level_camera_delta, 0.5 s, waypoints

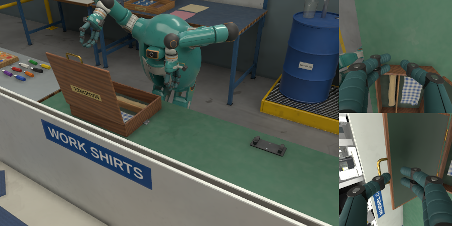R -409 548 1422, -43 63 -64, 34 77 53, 18, tips 0 -18 145, 12 18 147, -12 17 147. L 1 767 1383, 0 100 0, -55 0 -84, 18, tips 0 18 146, 12 -17 147, -12 -17 147. Base. Camera 983, -1 56 83, 100 2 0

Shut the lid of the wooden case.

R492458474493500504501t500498500i500500500m500501500 L499501500500500499499t500500500i500500500m500499500 B500500500
